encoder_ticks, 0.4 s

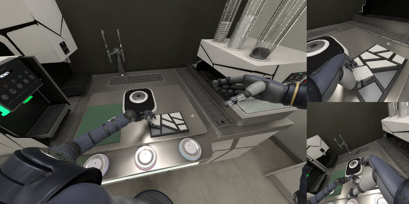R joints 47 29 -10 120 -99 84 -114, 468 -74 1383, -22 85 -47, 97 25 -2, 96, tips 15 -12 123, 21 106 124, 4 106 125, -13 107 122, -28 104 102. L joints 11 41 -27 101 41 -43 49, 541 199 974, 9 -55 -83, -99 -16 0, 28, tips 15 -17 124, 15 -74 125, 6 -45 63, -10 -43 56, -22 -42 51. Torso joints 880. Camera 126 32 1596, 67 28 -69, 39 -92 0
2585,2382,1929,3412,922,3001,752,96,15,-12,123,21,106,124,4,106,125,-13,107,122,-28,104,102,2175,2516,1739,3201,2517,1563,2604,28,15,-17,124,15,-74,125,6,-45,63,-10,-43,56,-22,-42,51,880

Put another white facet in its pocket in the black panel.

2585,2382,1929,3412,922,3001,751,96,15,-12,123,21,106,124,4,106,125,-13,107,122,-28,104,102,2176,2512,1739,3201,2511,1560,2606,12,15,-31,122,16,-60,122,6,-45,63,-10,-43,56,-22,-42,51,880
